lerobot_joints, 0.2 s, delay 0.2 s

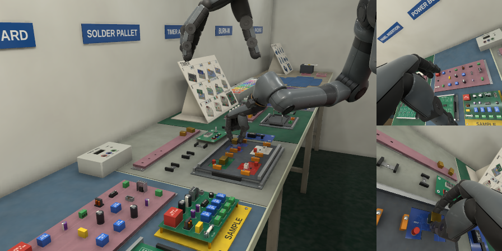R joints -10 36 -28 121 -12 -87 83, 442 -299 43, 2 -1 -100, 68 -73 2, 5, tips 18 31 123, 25 60 124, 6 45 63, -14 42 56. L joints 54 64 -37 132 57 -95 68, 533 142 362, 0 0 -100, -100 0 0, 96, tips 17 13 122, 29 -106 123, 6 -107 125, -18 -107 121. Torso joints 708. Base. Camera 577 710 401, 3 -95 -30, -100 -3 -1
{"right_j1.pos": -10.3, "right_j2.pos": 35.8, "right_j3.pos": -27.9, "right_j4.pos": 120.9, "right_j5.pos": -12.1, "right_j6.pos": -87.2, "right_j7.pos": 82.7, "right_grip.pos": 5, "right_thumb_x.pos": 17.5, "right_thumb_y.pos": 31.3, "right_thumb_z.pos": 122.9, "right_index_x.pos": 24.7, "right_index_y.pos": 60.2, "right_index_z.pos": 124.4, "right_middle_x.pos": 5.6, "right_middle_y.pos": 45.1, "right_middle_z.pos": 63.5, "right_ring_x.pos": -13.5, "right_ring_y.pos": 42.4, "right_ring_z.pos": 56.3, "left_j1.pos": 54.0, "left_j2.pos": 64.3, "left_j3.pos": -36.7, "left_j4.pos": 132.0, "left_j5.pos": 57.1, "left_j6.pos": -95.2, "left_j7.pos": 67.8, "left_grip.pos": 100, "left_thumb_x.pos": 16.9, "left_thumb_y.pos": 12.6, "left_thumb_z.pos": 122.0, "left_index_x.pos": 29.1, "left_index_y.pos": -106.0, "left_index_z.pos": 123.5, "left_middle_x.pos": 5.6, "left_middle_y.pos": -106.9, "left_middle_z.pos": 124.6, "left_ring_x.pos": -18.0, "left_ring_y.pos": -107.0, "left_ring_z.pos": 121.0, "t1.pos": 708.5, "forward.pos": 0.0, "left.pos": 0.0, "turn_left.pos": 0.0}

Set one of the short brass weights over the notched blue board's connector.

{"right_j1.pos": -10.1, "right_j2.pos": 35.7, "right_j3.pos": -28.0, "right_j4.pos": 119.8, "right_j5.pos": -12.1, "right_j6.pos": -86.3, "right_j7.pos": 82.9, "right_grip.pos": 0, "right_thumb_x.pos": 21.6, "right_thumb_y.pos": 47.6, "right_thumb_z.pos": 117.7, "right_index_x.pos": 23.8, "right_index_y.pos": 44.9, "right_index_z.pos": 118.0, "right_middle_x.pos": 5.6, "right_middle_y.pos": 45.2, "right_middle_z.pos": 63.5, "right_ring_x.pos": -13.4, "right_ring_y.pos": 42.5, "right_ring_z.pos": 56.2, "left_j1.pos": 54.0, "left_j2.pos": 64.3, "left_j3.pos": -36.7, "left_j4.pos": 131.9, "left_j5.pos": 57.0, "left_j6.pos": -95.2, "left_j7.pos": 67.8, "left_grip.pos": 100, "left_thumb_x.pos": 16.8, "left_thumb_y.pos": 12.6, "left_thumb_z.pos": 122.0, "left_index_x.pos": 29.1, "left_index_y.pos": -106.0, "left_index_z.pos": 123.5, "left_middle_x.pos": 5.6, "left_middle_y.pos": -106.9, "left_middle_z.pos": 124.6, "left_ring_x.pos": -18.0, "left_ring_y.pos": -107.0, "left_ring_z.pos": 121.0, "t1.pos": 708.6, "forward.pos": 0.0, "left.pos": 0.0, "turn_left.pos": 0.0}
